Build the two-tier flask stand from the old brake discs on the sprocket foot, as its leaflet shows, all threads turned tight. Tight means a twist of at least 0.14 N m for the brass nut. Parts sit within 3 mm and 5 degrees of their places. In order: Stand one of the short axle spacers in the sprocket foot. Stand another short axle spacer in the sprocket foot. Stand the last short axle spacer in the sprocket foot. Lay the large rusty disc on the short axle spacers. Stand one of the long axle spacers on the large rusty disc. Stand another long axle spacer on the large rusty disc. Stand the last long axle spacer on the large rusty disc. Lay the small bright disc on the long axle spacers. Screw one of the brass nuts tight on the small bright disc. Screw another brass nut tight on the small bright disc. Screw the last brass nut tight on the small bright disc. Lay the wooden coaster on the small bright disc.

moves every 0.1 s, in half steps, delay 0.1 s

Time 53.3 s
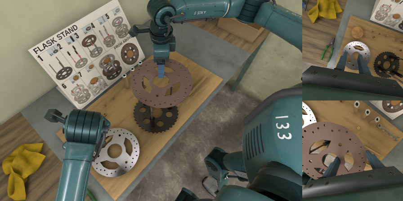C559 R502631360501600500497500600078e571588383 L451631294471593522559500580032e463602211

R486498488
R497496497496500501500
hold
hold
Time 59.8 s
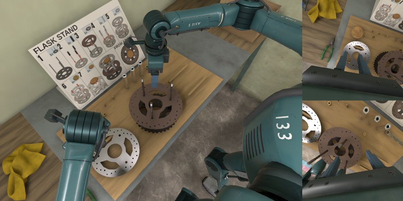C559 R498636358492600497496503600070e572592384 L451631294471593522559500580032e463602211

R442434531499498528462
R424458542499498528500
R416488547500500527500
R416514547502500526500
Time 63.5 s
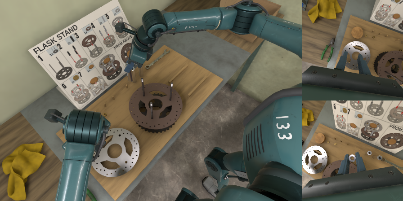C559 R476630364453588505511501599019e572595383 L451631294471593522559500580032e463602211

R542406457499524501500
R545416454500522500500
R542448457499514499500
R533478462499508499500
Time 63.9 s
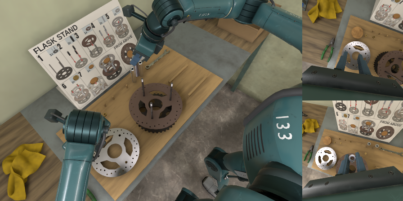C559 R485614355454588511525501597019e573587385 L451631294471593522559500580032e463602211

R519498480500504500500
R506500492
hold
hold
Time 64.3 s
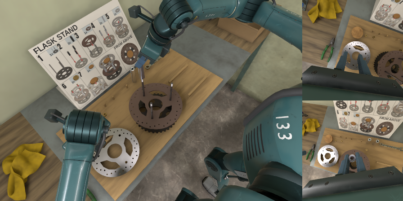C559 R487614352454588512527501596019e573587385 L451631294471593522559500580032e463602211

hold
R500504500
R501508501
R501510501
R500510500
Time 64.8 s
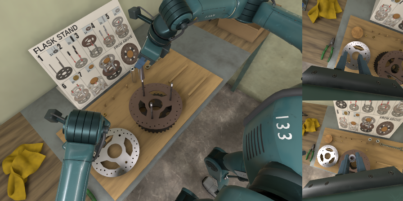C559 R487615352454588512527501596019e573588385 L451631294471593522559500580032e463602211

R500512500
R500510500
R500506500
hold
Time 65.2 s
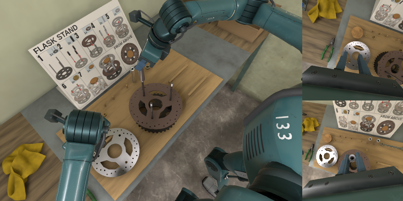C559 R487618352454588512527501596019e573589385 L451631294471593522559500580032e463602211

hold
hold
R500524500
R500552500
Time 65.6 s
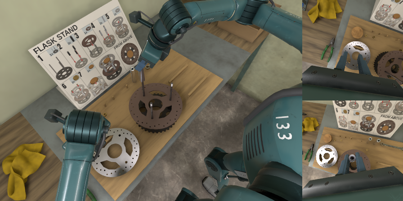C559 R487619352454588512527501596019e573590385 L451631294471593522559500580032e463602211

R500574500
R500580500
R500578500
R500568500
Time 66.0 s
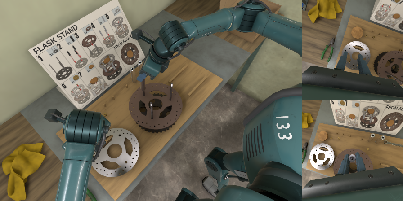C559 R487636352454588512527501596019e576598384 L451631294471593522559500580032e463602211

R500550500
R500532500
R500514500
hold
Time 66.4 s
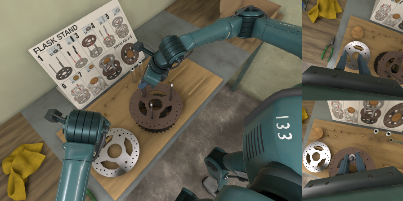C559 R487643352454588512527501596019e577602384 L451631294471593522559500580032e463602211

hold
R500500500500500500513
hold
hold
hold
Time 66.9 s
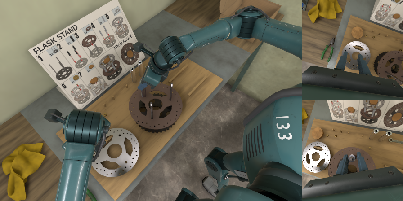C559 R487643352454588512527501596032e577602384 L451631294471593522559500580032e463602211

R501498499
R509478498
R517454498
R518432505500502500500
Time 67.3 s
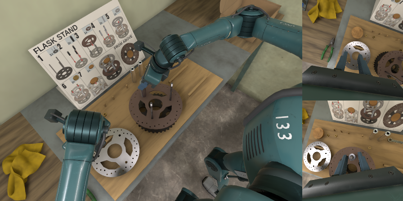C559 R489639352454588512527501596032e577600385 L451631294471593522559500580032e463602211

R513424518500504500500
R491436543500508500500
R470462568499512499500
R459498580500514497500
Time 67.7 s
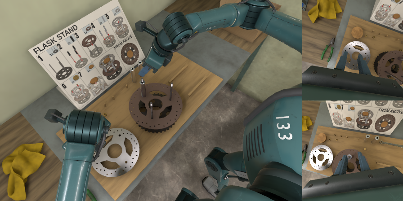C559 R488626360455588514532501595032e577594386 L451631294470593522559500580032e463602211

R458526582501514499500
R461548576501512499500
R466564569500512500500
R473576554501512501500
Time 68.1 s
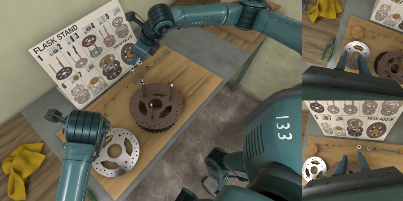C559 R479635376458589518541501591032e575596384 L451631294470593522559500580032e463602211

R481580539503510500500
R486566523
R491548517
R495526510
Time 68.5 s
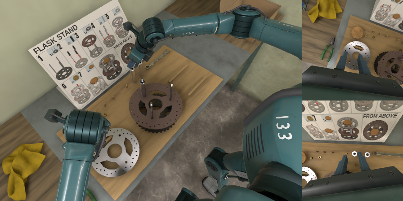C559 R476648382459589521545500589032e573601382 L451631294471593522559500580032e463602211

hold
hold
R501500499
R500504500
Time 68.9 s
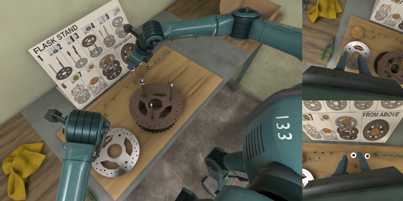C559 R476649383459589521545500589032e573602382 L451631294471593522559500580032e463602211

R497518503
R494534503
R494544503
R494542503
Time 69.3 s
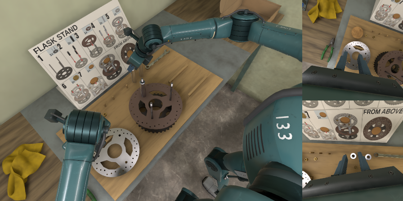C559 R475655383459589521545500589032e572604380 L451631294471593522559500580032e463602211

R497536503
R499528501
R499514501
hold
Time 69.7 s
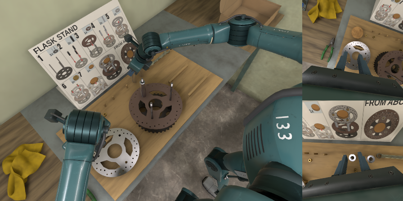C559 R475661383459589521545500589032e572607379 L451631294471593522559500580032e463602211

hold
hold
R500500500500500500468
hold
hold
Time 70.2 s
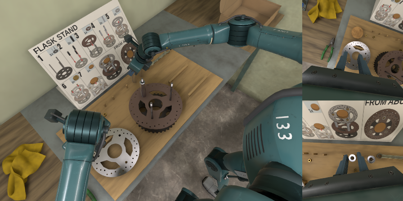C559 R474661383459589521545500589019e572607379 L451631294471593522559500580032e463602211

hold
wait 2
R500486500
R500460500
R503428492500498500500
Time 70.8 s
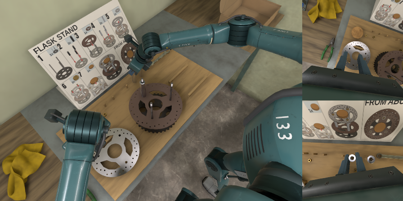C559 R474659383459589521545500589019e572605380 L451631294471593522559500580032e463602211

R510406478500492500500
R513398467500488500500
R513396461499486501500
R515398457500484500500
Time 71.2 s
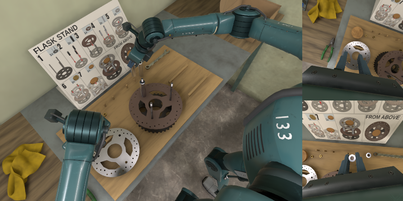C559 R476640378457589518539500592019e573597383 L451631294471593522559500580032e463602211

R516398455500484500500
R520404447500484500500
R523412436499482499500
R528430423499482499500e497462503
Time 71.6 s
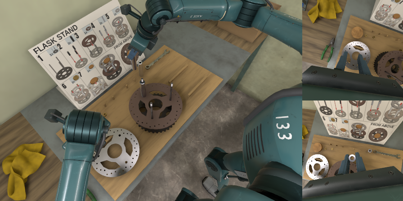C559 R480620368455589513529500596019e573589385 L451631294471593522559500580032e463602211

R533450408500482500500
R536474400500484500500
R538490396499484501500
R539502397497484500500
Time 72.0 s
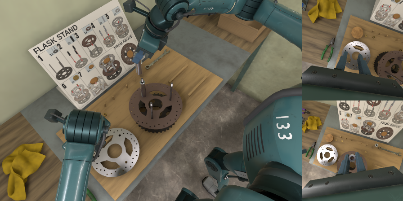C559 R487611349454589508517500599019e572585384 L451631294471593522559500580032e463602211

R537510401499486499500
R532514414499490499500
R523514433500496500500
R515510460
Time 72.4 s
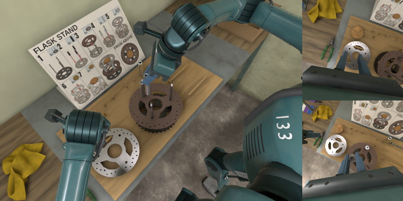C559 R494613330454589503508501600019e567586381 L451631294471593522559500580032e463602211

R506504483
hold
hold
hold
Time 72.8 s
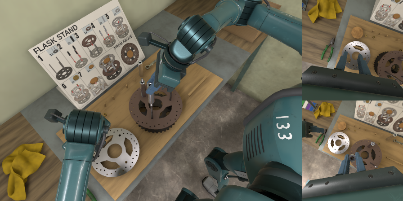C559 R496614327454589503508501600019e567587381 L451631294471593522559500580032e463602211

R500502500
R499508499
R499512499
R499510499
R501510499
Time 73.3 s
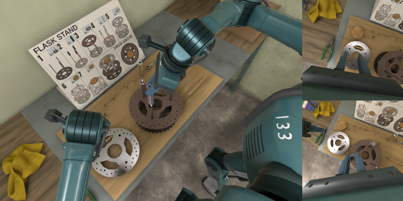C559 R495616326454589503508501600019e567588381 L451631294471593522559500580032e463602211

R501510499
hold
hold
hold
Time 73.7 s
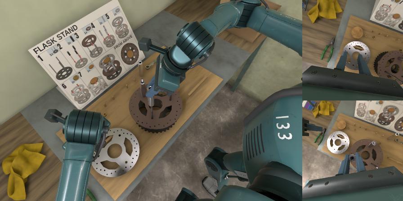C559 R496618326454589503508501600019e567589381 L451631294471593522559500580032e463602211

R500524500
R500552500
R501576501
R500580503
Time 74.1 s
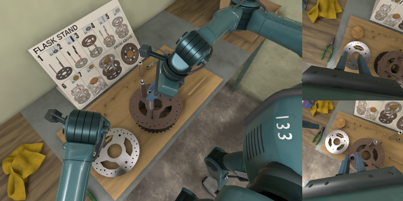C559 R496627326454589503508501600019e568594381 L451631294471593522559500580032e463602211

R500578500
R500570500
R500552500
R500532500
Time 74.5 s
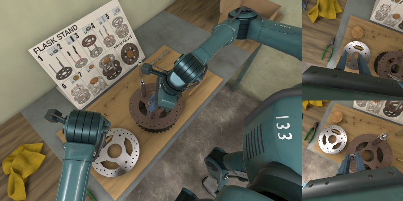C559 R496642326454589503508501600019e571602380 L451631294471593522559500580032e463602211

R500512500
R500504500
hold
hold
R500500500500500500514
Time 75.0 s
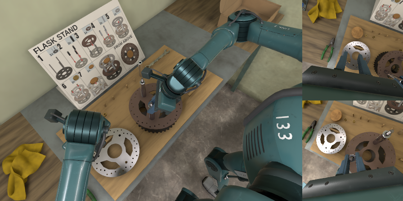C559 R496643326454589503508501600019e571603380 L451631294471593522559500580032e463602211

hold
hold
hold
R503496500
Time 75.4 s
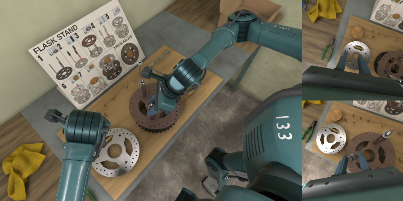C559 R496643326454589503508501600033e571603380 L451631294471593522559500580032e463602211

R510474499
R520448501
R521428511500504500500
R516424529500506500500
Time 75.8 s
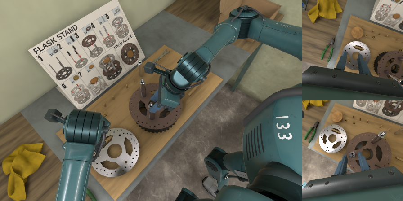C559 R499634327454589503509501600033e572598382 L451631294471593522559500580032e463602211

R498444561500510500500
R481474593500514500500
R474494608499518499500
R473498611501518499500
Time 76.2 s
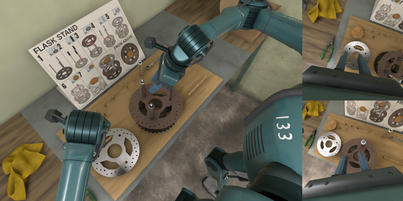C559 R496627344455589507518501598033e578594386 L451631294471593522559500580032e463602211

R472498609501518499500
R472502609500516500500
R472508609501516501500
R475516606501518501500
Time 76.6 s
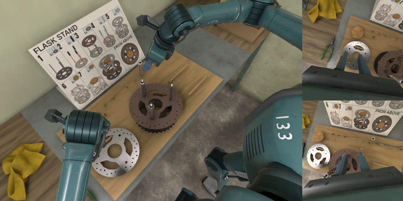C559 R490627367456589513530501595033e582593388 L451631294471593522559500580032e463602211

R477536597500520500500
R479556587500518500500
R482576573503516500500
R484582557503512500500
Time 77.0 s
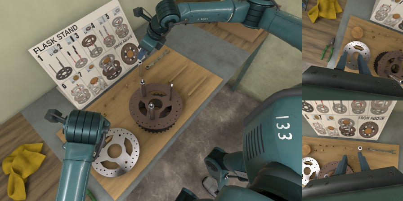C559 R486638385459589519542500591033e582597388 L451631294470593522559500580032e463602211

R490572539501508501500
R492550526
R496528514
hold
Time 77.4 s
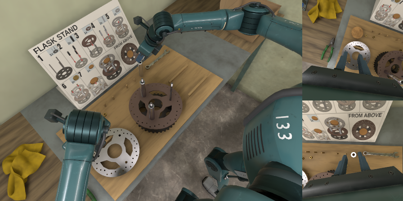C559 R484649392459589521546500589033e582601386 L451631294471593522559500580032e463602211

hold
hold
hold
R497518500
R493536501
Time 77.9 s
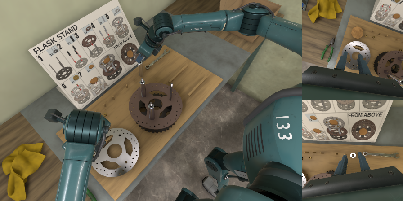C559 R484649392459589521545500589033e582602386 L451631294471593522559500580032e463602211

R493544501
R494540503
R497536503
R497528503
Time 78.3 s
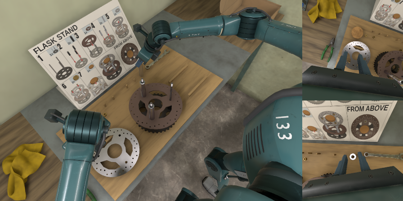C559 R483658392459589521545500589033e580606384 L451631294471593522559500580032e463602211

R497516500
hold
hold
hold
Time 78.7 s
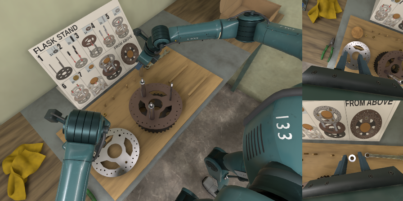C559 R482661392459589521545500589033e580606384 L451631294471593522559500580032e463602211

R500500500500500500468
hold
hold
hold
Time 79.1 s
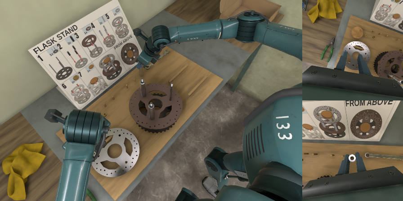C559 R482661392459589521545500589019e580606384 L451631294471593522559500580032e463602211

hold
hold
R500486500e500484506
R500460500e500476508
R508436488500498500500
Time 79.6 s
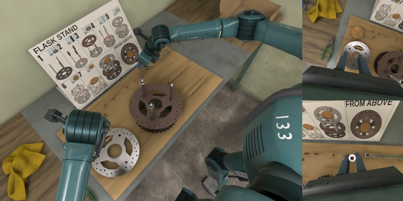C559 R483658392459589521545500589019e580604385 L451631294471593522559500580032e463602211

R524428464500496500500
R538428447500494500500
R544430436500492500500
R546434431499492499500
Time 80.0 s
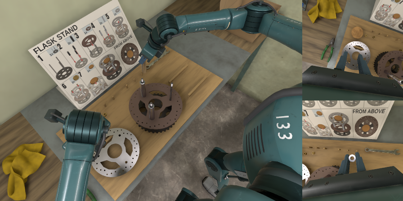C559 R489643383458589519542500591019e586599388 L451631294471593522559500580032e463602211

R546436429499492499500
R546436429500492500500
R546436429500492500500
R547434430500492500500
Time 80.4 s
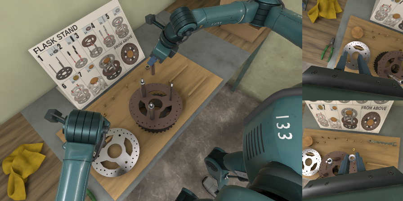C559 R499630368457589517536500593019e589594391 L451631294471593522559500580032e463602211

R549436429499492499500
R547438430499492499500
R547442430499492499500e490466501
R540456437500492500500e489472499
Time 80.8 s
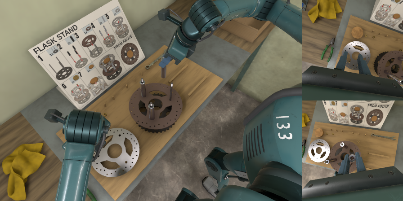C559 R509617354457589514531500595019e589589392 L451631294471593522559500580032e463602211

R531478451e492484500
R520494468
hold
hold
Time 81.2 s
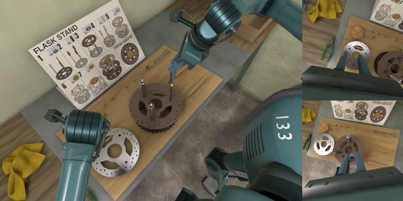C559 R514614347456589513529500596019e588587391 L451631294471593522559500580032e463602211

hold
R500500500
R500504497
R500508497
R499510499
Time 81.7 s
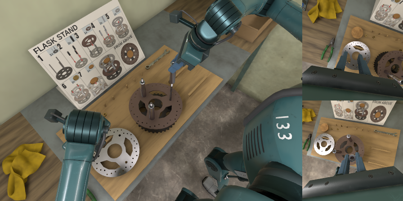C559 R514615346456589513529500596019e587587391 L451631294471593522559500580032e463602211

R500512500
R501512501
hold
R500502500
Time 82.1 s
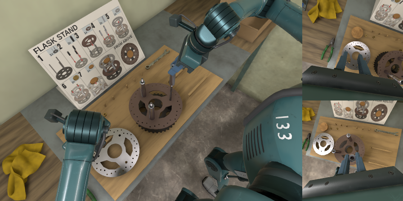C559 R514617346456589513529500596019e588588391 L451631294471593522559500580032e463602211

hold
hold
hold
R500524500
R500552500
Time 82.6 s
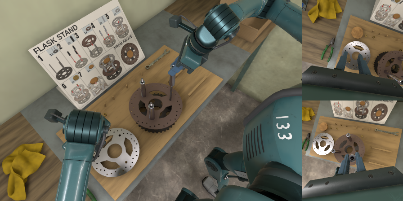C559 R513619346456589513529500596019e588589391 L451631294471593522559500580032e463602211

R500574500
R500580500
R500578500
R500570500
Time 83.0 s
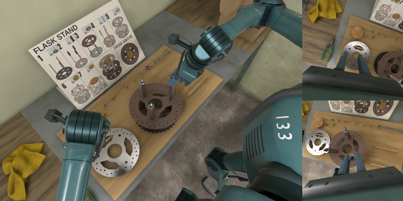C559 R514635346456589513529500596019e591598391 L451631294471593522559500580032e463602211

R500550500
R500532500
R500514500
hold
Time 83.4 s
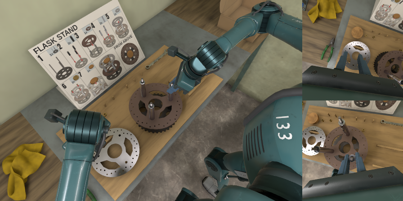C559 R514643346456589513529500596019e593602390 L451631294471593522559500580032e463602211

hold
R500500500499500501514 L502516496495498494540
R501496499 L503534489491498487540
R510474496 L505552482487496480540
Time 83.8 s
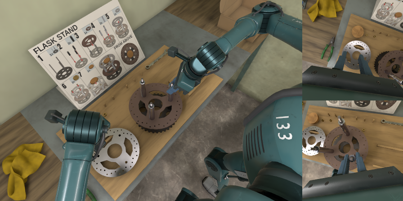C559 R514643346456589513529501596029e593602390 L451634293474595519559500581046e463603211

R520448495501500499500 L505560479484496477532
R528428504501506499500 L508566479481496474500
R534424520500514497500 L508566479481496474500
R541448554496524496500e545460516 L508568482485496478500
